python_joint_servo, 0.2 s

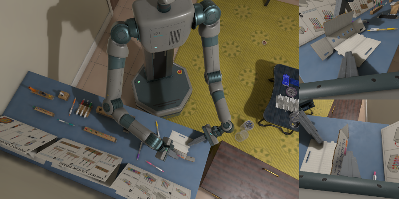R joints 41 24 -42 87 -129 70 -15, 725 -104 57, 36 45 -82, 79 -62 1, 0. L joints 27 5 -6 68 72 -80 98, 666 9 18, 14 -90 -42, -99 -14 -2, 0. Torso joints 760. Base. Camera 847 -242 1552, -33 4 -94, 23 97 -4
right.servo_j([0.723, 0.417, -0.739, 1.514, -2.245, 1.228, -0.265])
right.gripper.move(0.000)
left.servo_j([0.467, 0.081, -0.108, 1.191, 1.251, -1.402, 1.717])
left.gripper.move(0.000)
torso.move(0.760)
base.move(0.000, 0.000, 0.000)

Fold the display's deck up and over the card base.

right.servo_j([0.718, 0.416, -0.749, 1.642, -2.270, 1.300, -0.160])
left.servo_j([0.466, 0.082, -0.123, 1.177, 1.220, -1.397, 1.725])
torso.move(0.759)
